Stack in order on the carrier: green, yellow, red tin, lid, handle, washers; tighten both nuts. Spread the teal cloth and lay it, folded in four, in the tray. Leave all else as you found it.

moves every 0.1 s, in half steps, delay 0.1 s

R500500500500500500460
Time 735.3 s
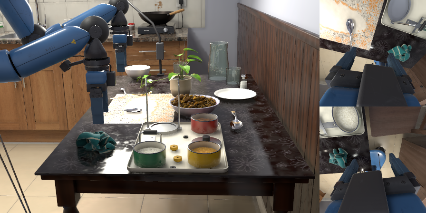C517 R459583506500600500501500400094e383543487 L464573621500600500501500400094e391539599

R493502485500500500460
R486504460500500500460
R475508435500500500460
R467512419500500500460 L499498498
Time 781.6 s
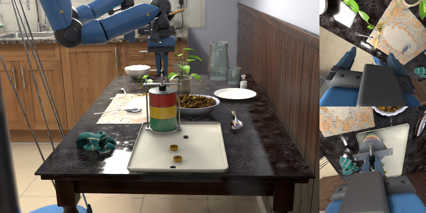C517 R502575597500600500600500492015e428532571 L464561730500600500531500405094e402527687

hold
hold
hold
hold
hold
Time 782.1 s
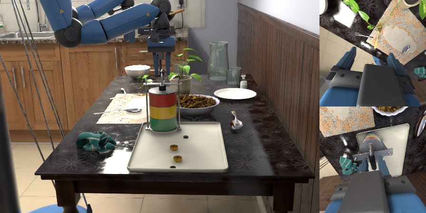C517 R502575597500600500600500492031e428532571 L464561730500600500532500405094e402527687

R497484497
R498458494
R497458471
R495480437499500496500
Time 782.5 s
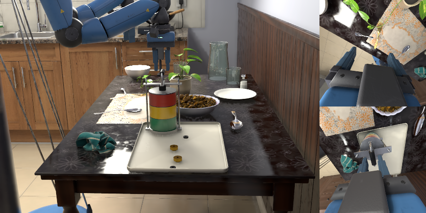C517 R502569596501600500600499492031e428532571 L464561730500600500532500405094e402527687

R495506411501500494500
R497524402501500494500
R501538403
R504550407498500501500
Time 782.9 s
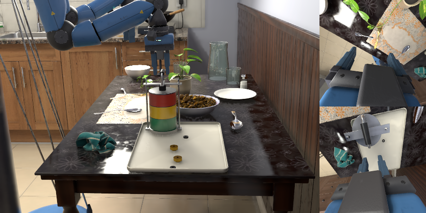C517 R501571577504600501600496492031e423533566 L464561730500600500531500405094e402527687

R506560412498500504500
R508564416498500504500
R511564416498500504500
R511566416
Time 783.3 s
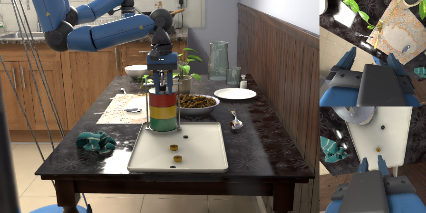C517 R503585557501600501600499492031e422533563 L464561730500600500532500405094e401527687

R510568417498500501500
R507566417
R508566418
R510566417
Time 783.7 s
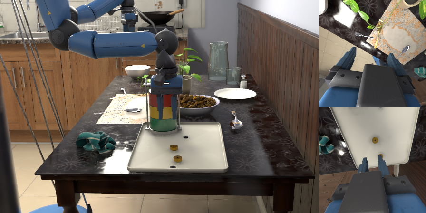C517 R505599539500600501600500492031e427532559 L464561730500600500531500405094e401527687

R508566418
R508564421
R505554434
R504540451
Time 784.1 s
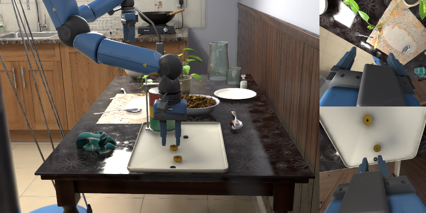C517 R507614522500600501600500492031e436529551 L464561730500600500532500405094e401527687

R503524472
R501508489
hold
hold
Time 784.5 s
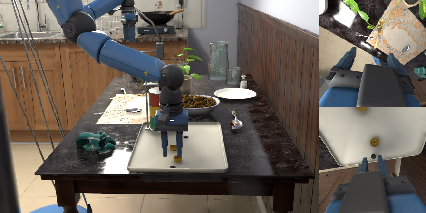C517 R507618516500600500600500492031e441526547 L464561730500600500531500405094e401527687

R501502502
R501520502498502501500
R501538502
R501542502
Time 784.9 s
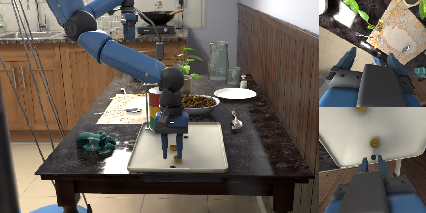C517 R507621517500600499600500491031e442525547 L464561730500600500532500405094e401527687

R500536500
R500520500
hold
hold
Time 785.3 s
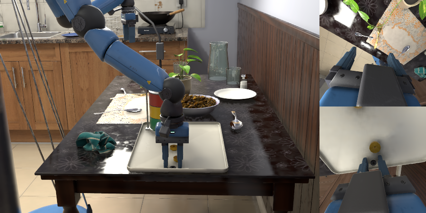C517 R507627517500600499600500491031e448522544 L464561730500600500531500405094e402527687

hold
hold
hold
R500500500500500500469
hold
